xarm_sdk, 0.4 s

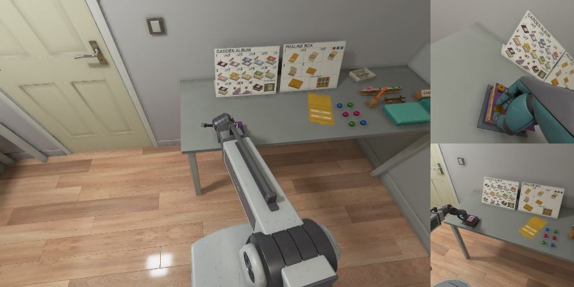R 652 48 58, -1 1 -100, 95 -32 -1, 13, tips 16 33 122, 23 61 122, 6 61 123, -8 29 65, -17 31 57. Base. Camera 25 162 864, 57 -7 -82, -12 -99 0
arm.set_servo_cartesian([652.2, 47.7, 58.4, -179.5, -0.4, 71.2])
arm.set_gripper_position(117)
arm.move_thumb(15.8, 33.2, 121.6)
arm.move_index(23.2, 61.0, 122.5)
arm.move_middle(5.7, 60.9, 122.5)
arm.move_ring(-7.9, 28.5, 65.0)
arm.move_little(-17.0, 31.0, 56.7)
base.move(0.0, 0.0, 0.0)

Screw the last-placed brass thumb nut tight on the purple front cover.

arm.set_servo_cartesian([652.9, 47.4, 59.5, -179.8, -0.1, 19.1])
arm.set_gripper_position(1)
arm.move_thumb(16.4, 44.6, 117.7)
arm.move_index(22.3, 56.9, 121.5)
arm.move_middle(5.5, 52.6, 119.0)
arm.move_ring(-8.0, 28.7, 62.8)
arm.move_little(-16.4, 31.1, 57.8)
base.move(0.1, 0.0, 0.0)
